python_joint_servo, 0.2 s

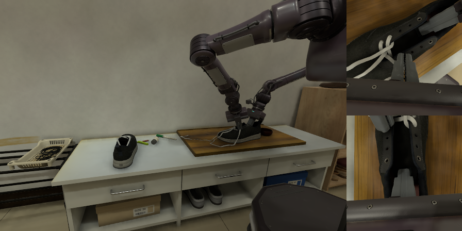R joints 72 20 -108 73 -43 9 -133, 490 8 483, -5 43 -90, 99 11 0, 0. L joints 69 49 -107 101 -31 -8 -75, 458 92 508, 20 -47 -86, -49 -80 33, 2. Torso joints 470. Base. Camera -331 704 808, 94 -25 -25, -25 -97 2
right.servo_j([1.264, 0.356, -1.889, 1.282, -0.751, 0.150, -2.318])
right.gripper.move(0.000)
left.servo_j([1.211, 0.852, -1.865, 1.769, -0.533, -0.138, -1.311])
left.gripper.move(0.002)
torso.move(0.470)
base.move(0.000, 0.000, 0.000)

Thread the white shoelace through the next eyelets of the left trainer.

right.servo_j([1.265, 0.357, -1.889, 1.283, -0.752, 0.150, -2.317])
right.gripper.move(0.001)
left.servo_j([1.205, 0.868, -1.861, 1.800, -0.532, -0.170, -1.282])
left.gripper.move(0.003)
